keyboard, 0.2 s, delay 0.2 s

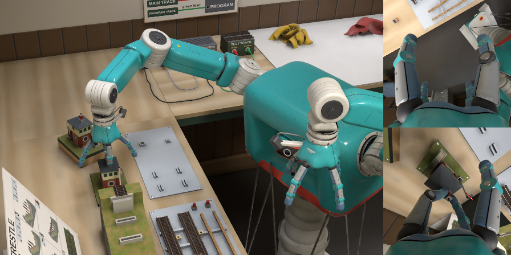R -229 1000 1334, 1 100 -1, 30 -1 -95, 7, tips 0 -7 124, 75 0 122, 0 13 123, -78 0 121. L 263 787 954, 0 100 0, -60 0 80, 126, tips 0 73 123, 73 0 123, 0 -73 123, -73 0 123. Base. Camera 1919, 0 56 83, 100 -1 0

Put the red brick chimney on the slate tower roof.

R> r2 z24 thumb 0 -6 0 index 10 0 -5 middle 0 3 0 ring -9 0 -5
